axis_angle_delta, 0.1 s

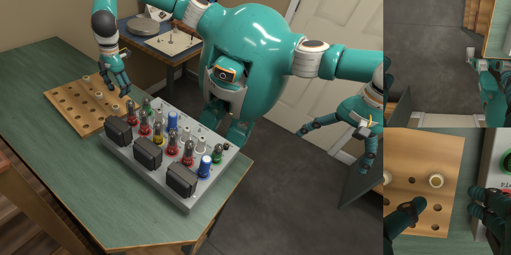R 445 -274 131, 0 1 -100, -8 100 1, 48, tips 0 -33 145, 12 32 146, -12 32 146. L 342 401 273, 0 0 -100, 0 -100 0, 126, tips 0 75 145, 12 -74 147, -12 -74 147. Base. Camera 824 298 650, -59 -35 -73, -61 79 11

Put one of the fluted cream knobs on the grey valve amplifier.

right position: 0.6 -2.2 -4.3; rotation: 0.00 0.00 -1.00 4.5; gripper: 4.9; thumb: 0.0 0.0 0.0; index: 0.0 0.0 0.0; middle: 0.0 0.0 0.0
left position: 0.0 0.0 0.0; rotation: 0.36 0.93 0.01 0.1
base: 0.0 0.0 0.0
